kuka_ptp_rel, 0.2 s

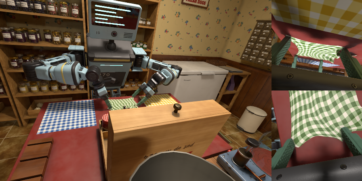R joints 123 39 -86 116 -81 71 -17, 450 -67 16, -2 39 -92, 100 5 0, 96. L joints 111 58 -78 120 -72 56 -35, 451 124 16, 1 -69 -72, 100 1 0, 100. Torso joints 311. Base. Camera 1152 -178 468, -83 34 -45, 33 94 11

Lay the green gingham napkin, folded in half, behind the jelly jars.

R: PTP_REL {A1 -0.18, A2 0.44, A3 0.11, A4 0.27, A5 -0.11, A6 -0.35, A7 -0.25}
R: GRIP(101.6)
L: GRIP(101.5)
